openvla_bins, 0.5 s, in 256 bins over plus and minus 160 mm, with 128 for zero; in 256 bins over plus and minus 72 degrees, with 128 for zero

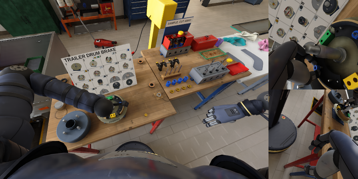R 395 170 505, 0 56 83, -99 9 -6, 36, tips 15 21 124, 24 72 126, 6 72 125, -10 40 66, -21 39 59. L -199 106 587, -32 61 72, 31 79 -53, 3, tips 15 -34 124, 16 -60 126, 7 -44 67, -10 -41 61, -21 -40 54. Base. Head 4 56. Camera 1500, 0 -56 -83

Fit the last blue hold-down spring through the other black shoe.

128 128 128 128 128 128 96 128 128 128 128 128 128 128 128 128 128 128 128 128 128 128 128 133 137 128 128 128 0 128 128 128 128 128 128 128 128 128 128 128 128 128 128 128 128 128 128 128 128
